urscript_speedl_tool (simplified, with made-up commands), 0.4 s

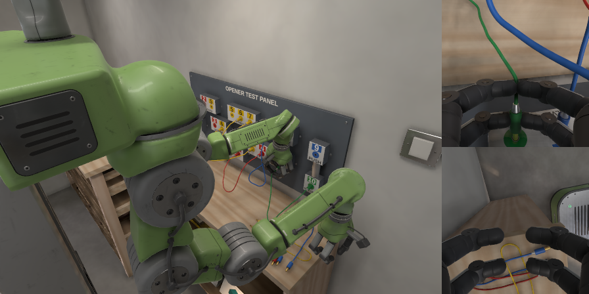R 277 676 505, 0 100 0, -85 0 -52, 20, tips 18 -18 130, 18 18 130, -18 19 131, -18 -18 131. L 182 635 853, -2 96 27, -64 -22 73, 0, tips 19 8 131, 18 -6 131, -18 -11 129, -18 12 129. Base. Camera 805, -3 51 86, 100 6 0

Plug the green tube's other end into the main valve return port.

right: speedl(in_tool([0.000, 0.000, 0.000, 0.00, 0.00, 0.00]), a=5)
right: rq_move(215)
right: set_thumb([0.000, 0.000, 0.000])
right: set_index([0.000, 0.000, 0.000])
right: set_middle([0.000, 0.000, 0.000])
right: set_ring([0.000, 0.000, 0.000])
left: speedl(in_tool([-0.014, 0.000, -0.025, 0.00, 0.00, 0.00]), a=5)
left: rq_move(255)
left: set_thumb([0.000, 0.000, 0.000])
left: set_index([0.000, 0.000, 0.000])
left: set_middle([0.000, 0.000, 0.000])
left: set_ring([0.000, 0.000, 0.000])
set_base([0.000, 0.000, 0.000])
